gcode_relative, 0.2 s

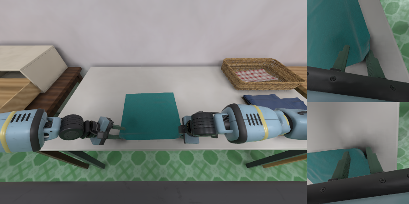R 426 -149 24, 30 8 -95, -95 3 -30, 34. L 423 164 29, 23 -63 -74, -71 41 -57, 36. Base. Head 0 50. Camera 192 0 544, 64 0 -77, 0 -100 0

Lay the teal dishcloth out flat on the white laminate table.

T1 G91 G1 X-4.9 Y0.2 Z-1.6 A0.0 B0.0 C0.0 S40.0
T2 G91 G1 X-4.0 Y0.1 Z-0.6 A0.0 B0.0 C0.0 S39.9
